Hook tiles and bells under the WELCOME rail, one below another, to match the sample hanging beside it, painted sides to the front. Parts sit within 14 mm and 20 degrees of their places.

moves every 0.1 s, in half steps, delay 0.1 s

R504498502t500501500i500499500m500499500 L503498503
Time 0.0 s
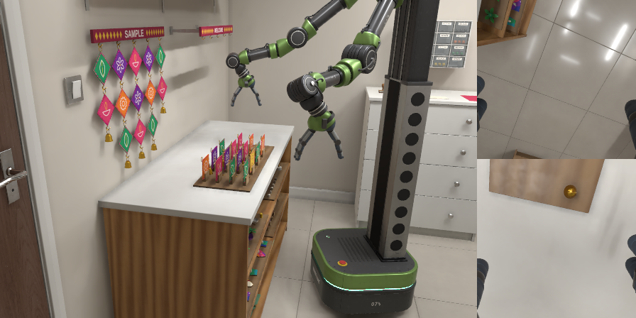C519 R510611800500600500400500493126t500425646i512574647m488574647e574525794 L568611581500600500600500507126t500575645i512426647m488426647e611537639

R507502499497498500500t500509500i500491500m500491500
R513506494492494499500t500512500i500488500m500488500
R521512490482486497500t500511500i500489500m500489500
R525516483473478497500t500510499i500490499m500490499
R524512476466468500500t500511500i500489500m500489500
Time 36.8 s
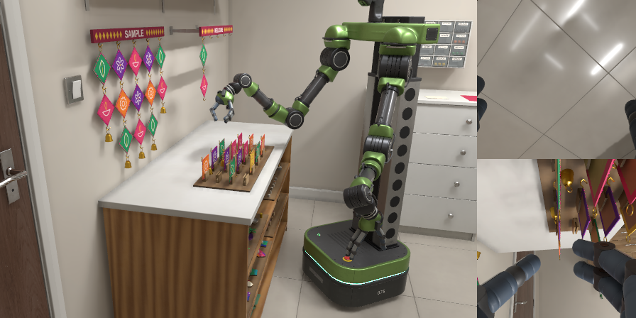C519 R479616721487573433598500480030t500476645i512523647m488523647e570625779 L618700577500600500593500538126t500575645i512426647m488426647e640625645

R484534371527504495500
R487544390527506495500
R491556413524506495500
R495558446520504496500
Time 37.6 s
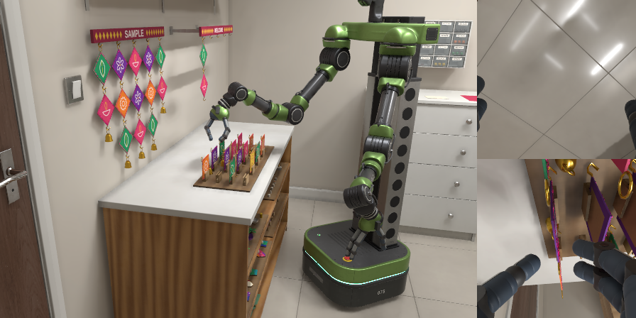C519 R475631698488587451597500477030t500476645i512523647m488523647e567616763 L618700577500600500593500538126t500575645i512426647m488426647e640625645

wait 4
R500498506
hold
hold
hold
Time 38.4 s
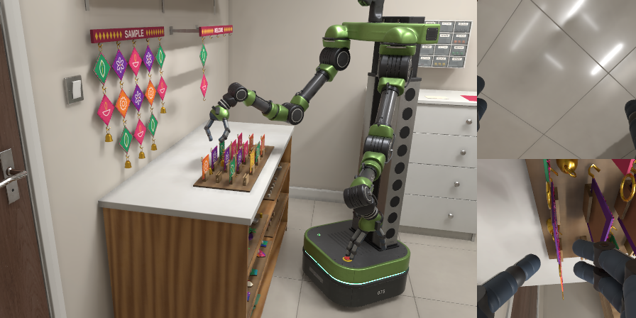C519 R475631698488587451597500477030t500476645i512523647m488523647e567616764 L618700577500600500593500538126t500575645i512426647m488426647e640625645

R503510503t500504500i500495500m500496500
R503522503t500505500i500494500m500495500
R503540503t500505500i500494500m500495500
R501550504t500505500i500494500m500495500
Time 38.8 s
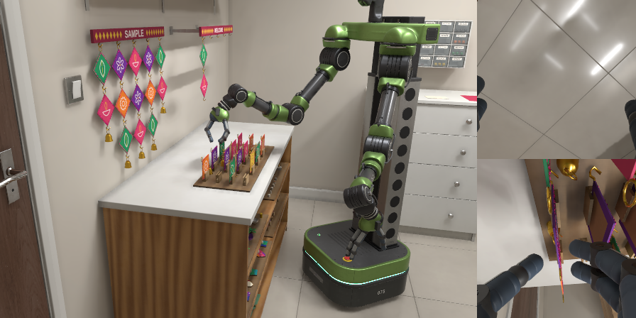C519 R475634698488586451597500477022t500480645i512518647m488519647e568617764 L618700577500600500593500538126t500575645i512426647m488426647e640625645

R501558504t500505500i500494500m500495500
R502558506t500505500i500494500m500495500
R501550504500502500500t500505500i500494500m500495500
R503542503t500505500i500494500m500495500
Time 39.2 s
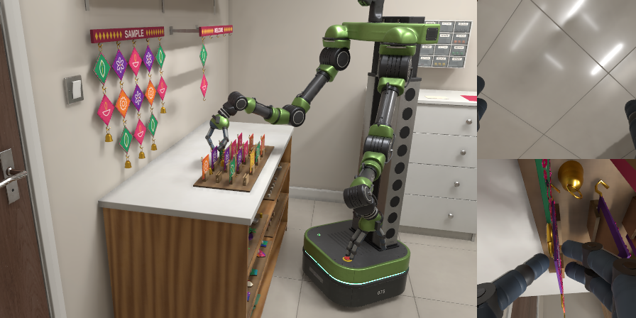C519 R475644698488587451597500477010t500486645i512512647m488514647e570620765 L618700577500600500593500538126t500575645i512426647m488426647e640625645

R503526503t500505500i500494500m500495500
R501512502500500500500t500505500i500494500m500495500
Rt500505500m500494500
Rt500500499i500498499m500494500
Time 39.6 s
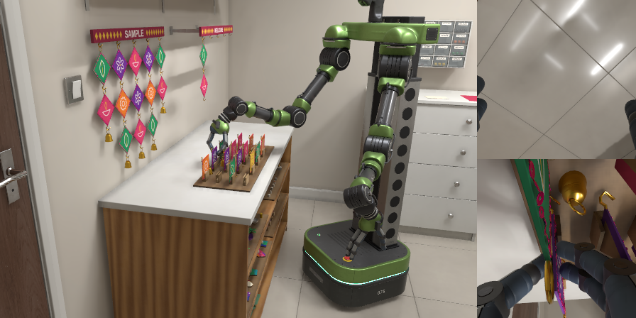C519 R475647698488587452597500476000t500491646i512507648m488508647e570620766 L618700577500600500593500538126t500575645i512426647m488426647e640625645

Rt500505497i500494497m500497498
R501496502t500510495i500491495m500494496
R501484502t500514494i500489495m500493496
R503464503m500492496
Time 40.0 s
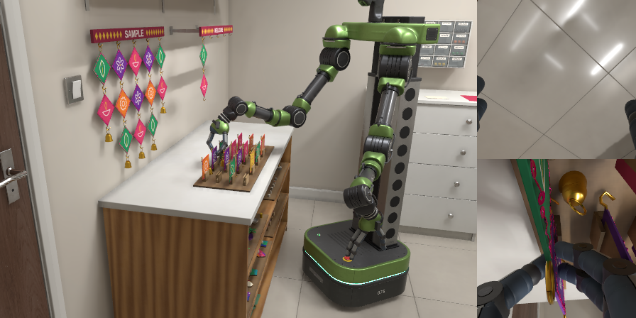C519 R475647698488587452597500476000t500492645i512506647m488507646e570620766 L618700577500600500593500538126t500575645i512426647m488426647e640625645

R503436503
R500410503
R500386503
R501370504
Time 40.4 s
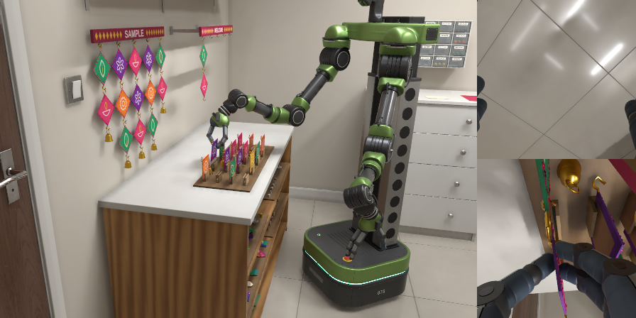C519 R475634698488587452597500476000t500492645i512506647m488507646e568617764 L618700577500600500593500538126t500575645i512426647m488426647e640625645

R502362509
R503360519
R507372544493500501500
R510386573486500502500
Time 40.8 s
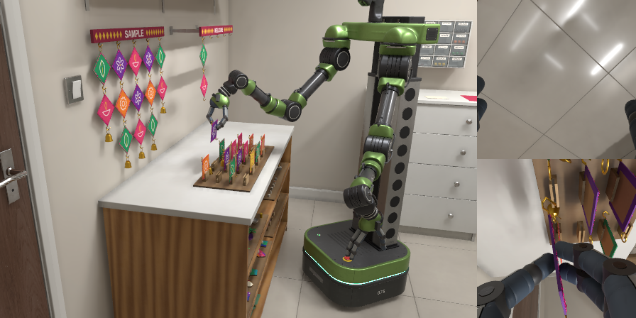C519 R476611701488586451597500476000t500492645i512506647m488507646e562610762 L618700577500600500593500538126t500575645i512426647m488426647e640625645

R514406602481498503500
R514420617480498504500
R517430626480498504500
R517434626478500506500
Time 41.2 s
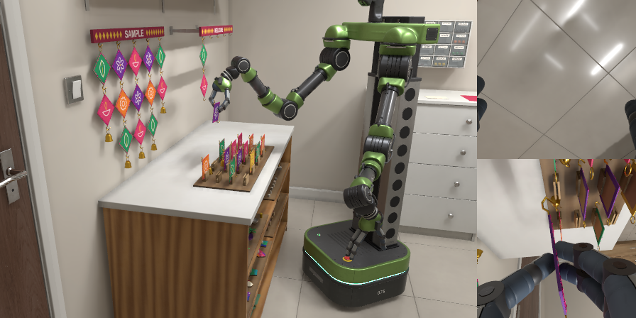C519 R478597718486580442597500476000t500492645i512506647m488507646e559613771 L618700577500600500593500538126t500575645i512426647m488426647e640625645

R518434627478500506500
R517434626478500506500
R516434629480498504500
R516434629479498503500
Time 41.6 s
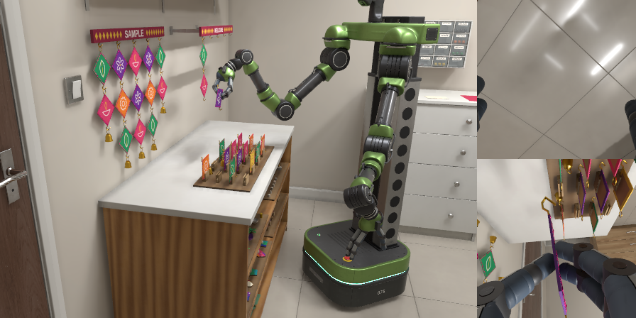C519 R480586739483572432597501476000t500492645i512506647m488507646e557615784 L618700577500600500593500538126t500575645i512426647m488426647e640625645

R516434629479498503500
R517434626477500504500
R517434626478500506500
R517434626478500506500
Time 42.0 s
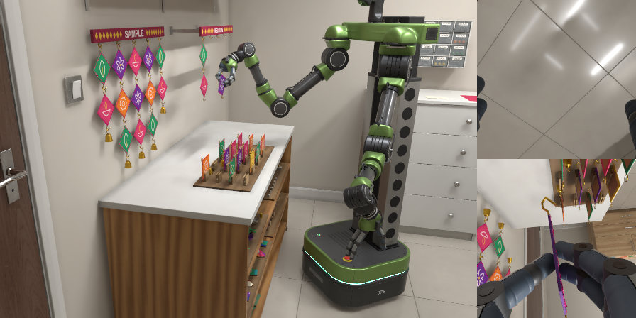C519 R483575759482562424597500477000t500492645i512506647m488507646e555614799 L618700577500600500593500538126t500575645i512426647m488426647e640625645

R518432627478500506500
R518434627480498504500
R517434626480498504500
R517434626478498506500
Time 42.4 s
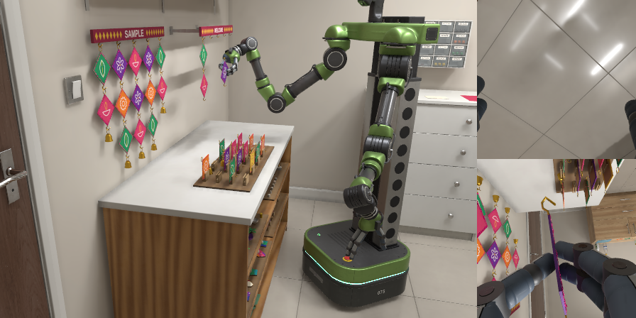C519 R485564780480552417597500477000t500492645i512506647m488507646e553610815 L618700577500600500593500538126t500575645i512426647m488426647e640625645

R515434627478500506500
R511434626478500506500
R494438619477500504500
R472444609476500505500
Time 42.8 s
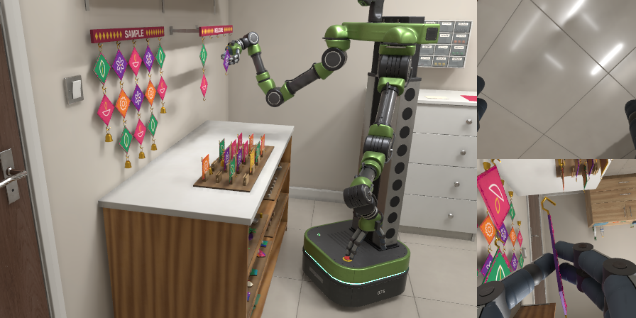C519 R487553801479541411597500477000t500492645i512506647m488507646e554605830 L618700577500600500593500538126t500575645i512426647m488426647e640625645

R447458588476500505500
R430470566478500506500
R432482541484500503500
R443490523490502504500
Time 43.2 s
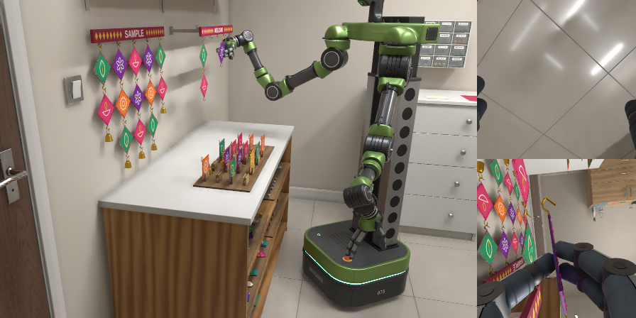C519 R477547813479529407598499478000t500492645i512506647m488507646e553598837 L618700577500600500593500538126t500575645i512426647m488426647e640625645

R467494510494502502500
hold
hold
hold
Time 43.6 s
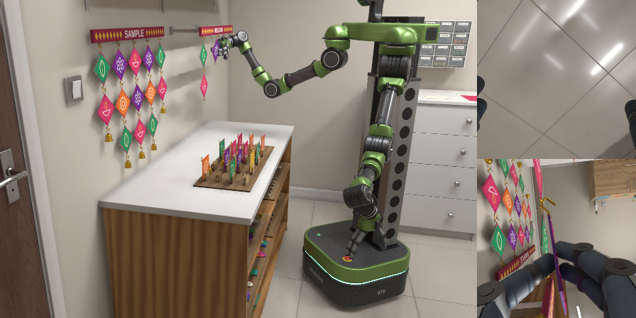C519 R472546815478526406597500477000t500492645i512506647m488507646e552597838 L618700577500600500593500538126t500575645i512426647m488426647e640625645

hold
hold
hold
R503500497
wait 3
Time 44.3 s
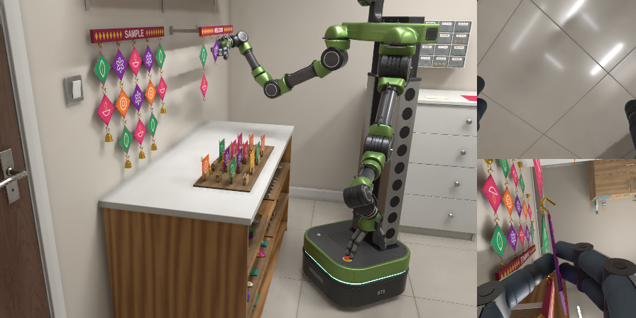C519 R472546814478526406597500477000t500492645i512506647m488507646e552597837 L618700577500600500593500538126t500575645i512426647m488426647e640625645

hold
R496496501499502493500
R489496502498504486500
R480498504498504486500
R477502504
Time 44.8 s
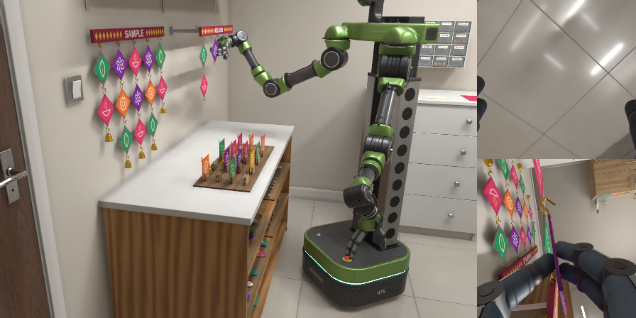C519 R470546815478527406597494476000t500492645i512506647m488507646e550595837 L618700577500600500593500538126t500575645i512426647m488426647e640625645

R480506504
R487508503
R491512502t500510495m500491496
R494512502
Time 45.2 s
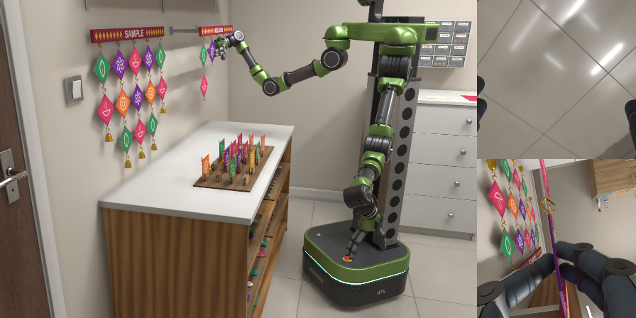C519 R467547815478527406597493475000t500492645i512506647m488507646e550594837 L617700577500600500593500538126t500575645i512426647m488426647e640625645

R496510501
hold
hold
hold
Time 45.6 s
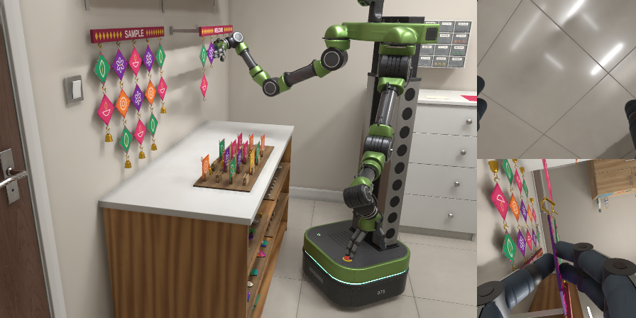C519 R466549815478527406597493475000t500492645i512506647m488507646e550594837 L618700577500600500593500538126t500575645i512426647m488426647e640625645

hold
Rt500505498i500494498m500495498
R503500500t500500501i500499500m500499500
Rt500499500i500502500m500502500
R503500503t500498500i500503500m500503500
R506504516t500497499i500504499m500504499
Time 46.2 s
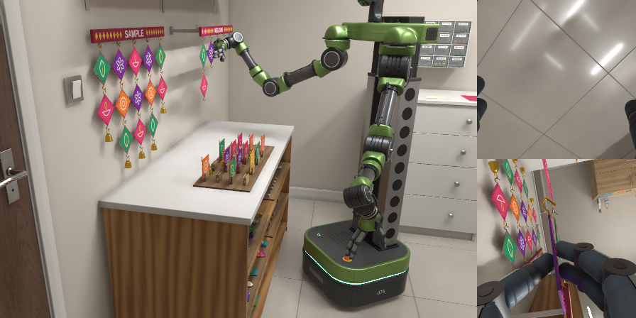C519 R466549815478527406597493475001t500490645i512507647m488509647e550594837 L618700577500600500593500538126t500575645i512426647m488426647e640625645

R511508531t500491500i500510500m500508500
R517516554t500486500i500515500m500513500
R528522569
R555524558t500493500
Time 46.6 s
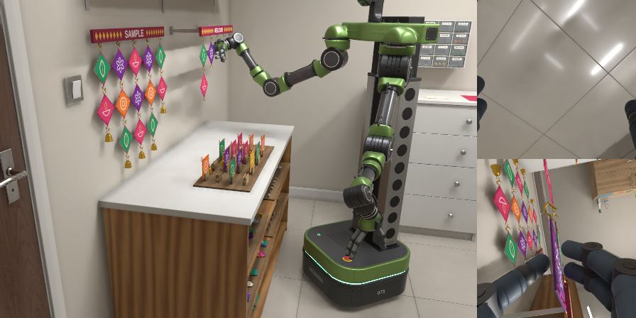C519 R468551821478527406597493475021t500480645i512518647m488518646e552595840 L617700577500600500593500538126t500575645i512426647m488426647e640625645

R586522532
R608524491504500499500
R618528459511498498500
R610540431519498497500
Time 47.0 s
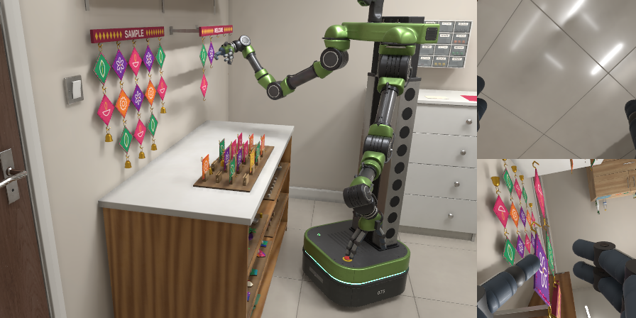C519 R481555825477528407596493475031t500476645i512524647m488523646e560605842 L618699577500600500593500538126t500575645i512426647m488426647e640625645

R597552416523496496500
R578568406526496496500
R561578402527496495500
R550586401527498495500
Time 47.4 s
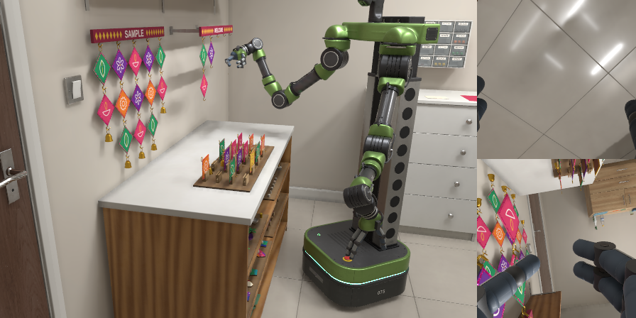C519 R496565812479540411597494475031t500476645i512524647m488523646e565616833 L618700577500600500593500538126t500575645i512426647m488426647e640625645

R541590401527498495500
R540592402527498495500
R540592402527498495500
R540592402527498495500
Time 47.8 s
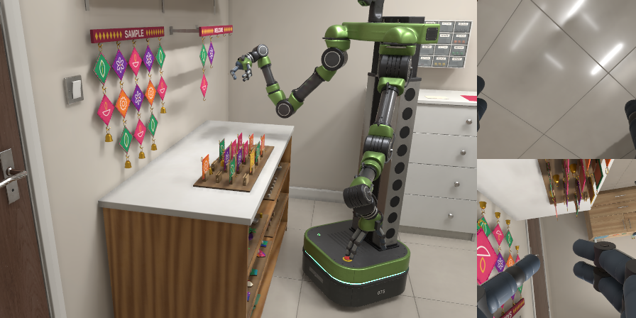C519 R503581795481554418597495475031t500476645i512524647m488523646e571626820 L618700577500600500593500538126t500575645i512426647m488426647e640625645

R540592402527498495500
R538592403526498496500
R538592403527498498500
R537592402527498498500
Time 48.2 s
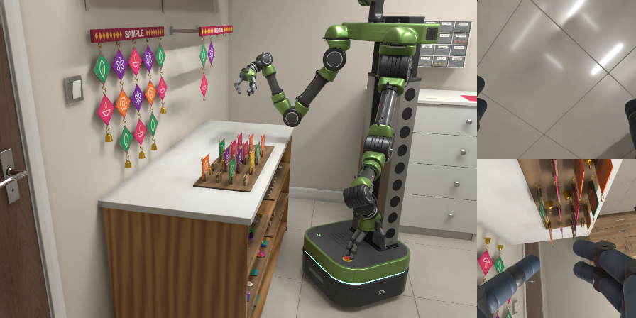C519 R509596779483567427597497475031t500476645i512524647m488523646e580634806 L618700577500600500593500538126t500575645i512426647m488426647e640625645

R540594402527498495500
R538594403527498495500
R536594408527498495500
R531594423526498496500
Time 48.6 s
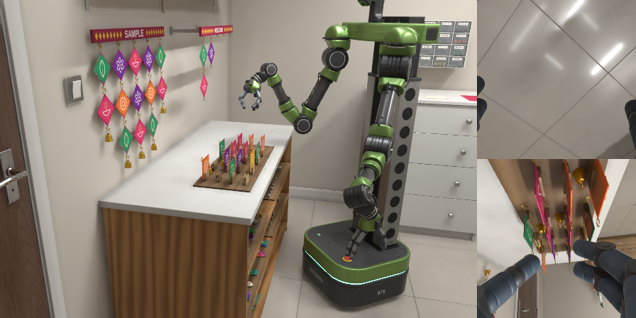C519 R515613763486578439597498475031t500476645i512524647m488523646e592639796 L618700577500600500593500538126t500575645i512426647m488426647e640625645

R523592441524498497500
R515580466519498497500
R508562482514500498500
R505538496507500499500
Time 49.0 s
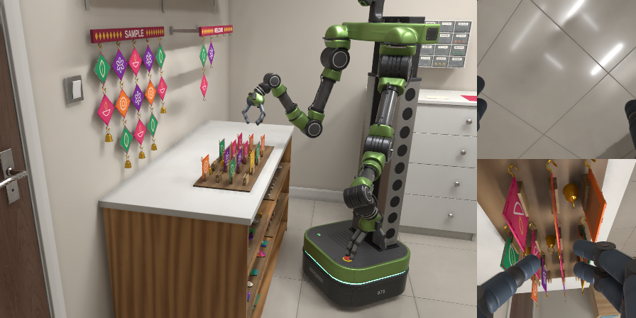C519 R519628753488586450597499476031t500476645i512524647m488523646e601642793 L618700577500600500593500538126t500575645i512426647m488426647e640625645

hold
hold
hold
hold
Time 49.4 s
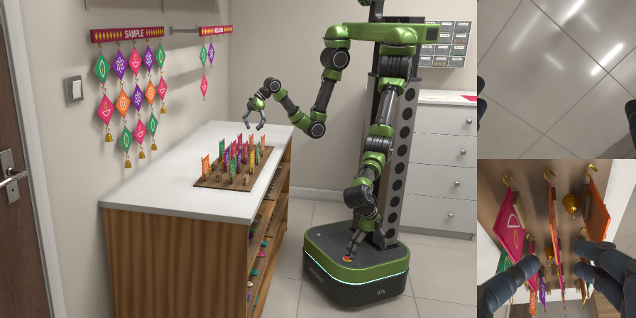C519 R519631753488587452597500476031t500476645i512524647m488523646e602642793 L618700577500600500593500538126t500575645i512426647m488426647e640625645

hold
hold
R498498504
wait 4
R501510502t500504500i500494499m500496500
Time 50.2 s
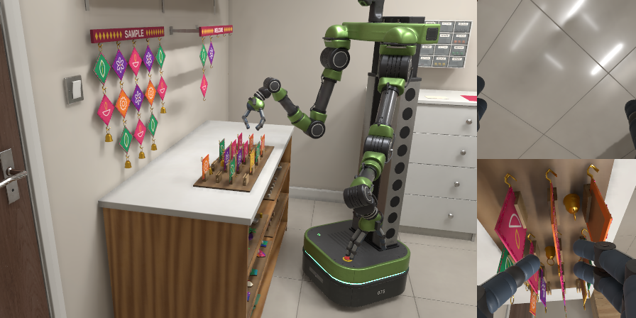C519 R518631753488587452597500476031t500476645i512524647m488523646e602642793 L618700577500600500593500538126t500575645i512426647m488426647e640625645

R503522503
R501540504t500504500m500496500
R501550504t500504500i500495500m500496500
R500558503t500504500m500496500
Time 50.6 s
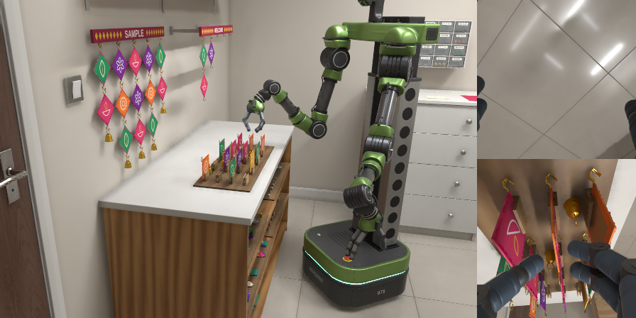C519 R518636753488587452597500476021t500480645i512518646m488519646e606643794 L618700577500600500593500538126t500575645i512426647m488426647e640625645

R500560503t500504500i500496500m500496500
R500552503t500504500i500496500m500496500
R501542504t500504500i500496500m500496500
R501526504t500504500i500496500m500496500
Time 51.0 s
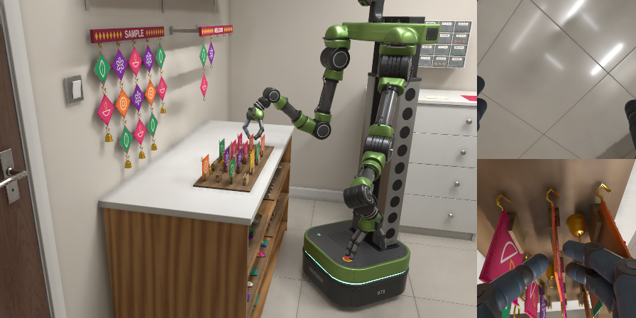C519 R518645753489587452597500476012t500485645i512513646m488514646e611644796 L618700577500600500593500538126t500575645i512426647m488426647e640625645

Rt500504500i500496500m500496500
Rt500504500i500496500m500495500
R501500502t500504500i500496500m500495500
Rt500504500i500495500m500495500
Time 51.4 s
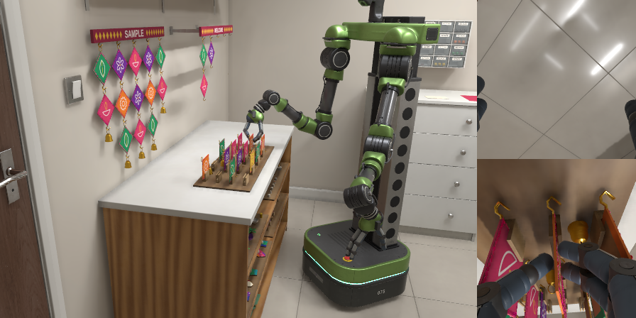C519 R518647753488587451597500476002t500490645i512509646m488509647e613644796 L618700577500600500593500538126t500575645i512426647m488426647e640625645

R501496502t500504500i500495500m500495500
R501484502t500502499i500499499m500499499
R501464502t500506496i500496497m500495497
R501436502t500511494i500492496m500492496
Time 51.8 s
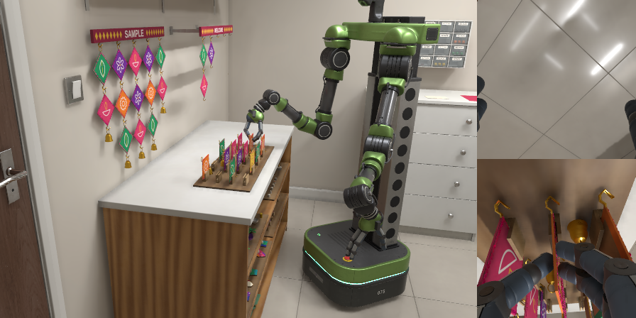C519 R518645753488587452597500476000t500491645i512507646m488508646e611644796 L618700577500600500593500538126t500575645i512426647m488426647e640625645

R500410503t500511494i500491496m500491496
R500384503t500510495
R500368503
R497360508
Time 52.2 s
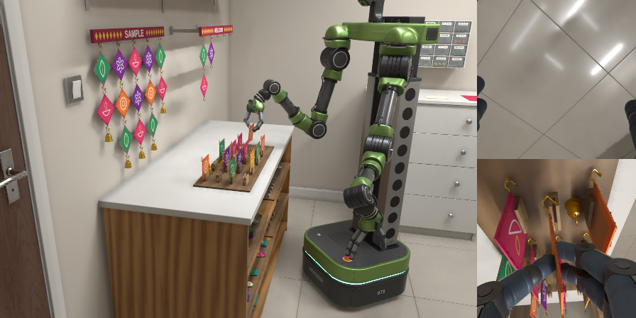C519 R518628753488587451597500476000t500492644i512507646m488507646e600642793 L618700577500600500593500538126t500575645i512426647m488426647e640625645

R491364521497498500500
R478380548489498502500
R466400577476498505500
R453422604467500508500
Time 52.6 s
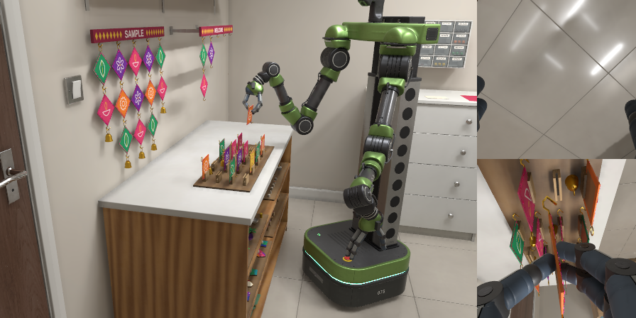C519 R515607759487584447597500477000t500492644i512507646m488507646e582635792 L618700577500600500593500538126t500575645i512426647m488426647e640625645

R446438618463500509500
R441448625463500509500
R441454625463500509500
R441454625463500509500
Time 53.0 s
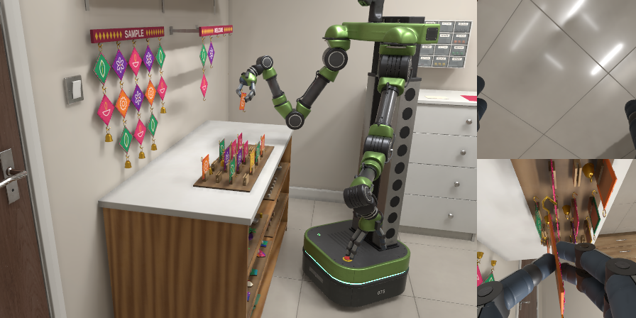C519 R505597778484570430597500477000t500492644i512507646m488507646e576632807 L618700577500600500593500538126t500575645i512426647m488426647e640625645

R442454622463500509500
R439454622464500510500
R435456620464500510500
R427460608463500509500
